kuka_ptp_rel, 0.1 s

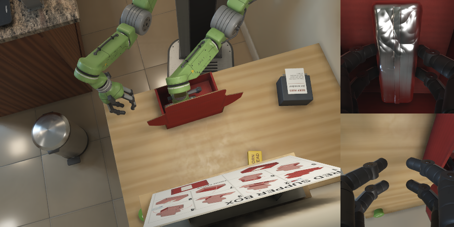R joints 28 -2 58 59 83 -145 -69, 531 -322 131, 21 34 -92, -36 90 25, 25, tips 18 -21 147, 18 20 146, -18 21 147, -18 -21 146. L joints -36 15 41 41 41 -120 -86, 495 -107 21, 0 0 -100, 95 30 0, 50, tips 19 32 146, 18 -34 146, -18 -33 147, -18 33 147. Torso joints 770. Base. Camera 903 -55 1253, -29 -8 -95, -1 100 -8

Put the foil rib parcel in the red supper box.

R: GRIP(24.7)
L: PTP_REL {A1 -0.01, A2 0.06, A3 -0.05, A4 -0.04, A5 -0.02, A6 0.04, A7 -0.01}
L: GRIP(34.8)
L: SET_thumb({thumb_x 0.0, thumb_y 2.0, thumb_z 0.3})
L: SET_index({index_x 0.0, index_y -2.9, index_z 0.5})
L: SET_middle({middle_x 0.0, middle_y -3.4, middle_z 0.9})
L: SET_ring({ring_x 0.0, ring_y 3.4, ring_z 0.9})
